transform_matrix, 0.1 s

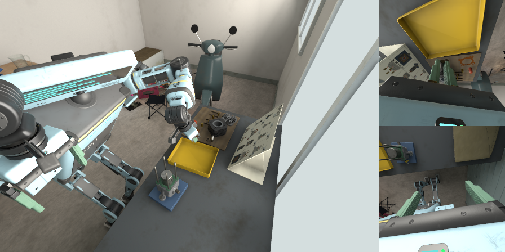R 336 -272 1125, 0 0 -100, 0 -100 0, 110. L 514 177 883, 24 35 -90, -82 57 0, 11. Base. Camera 677 -371 1484, -24 70 -67, 95 33 0
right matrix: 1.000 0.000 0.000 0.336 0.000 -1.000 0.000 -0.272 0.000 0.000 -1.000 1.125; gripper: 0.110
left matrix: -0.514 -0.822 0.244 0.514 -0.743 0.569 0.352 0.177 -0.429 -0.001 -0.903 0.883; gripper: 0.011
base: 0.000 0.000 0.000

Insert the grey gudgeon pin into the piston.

left matrix: -0.632 -0.717 0.294 0.488 -0.651 0.697 0.301 0.154 -0.421 -0.001 -0.907 0.888; gripper: 0.000
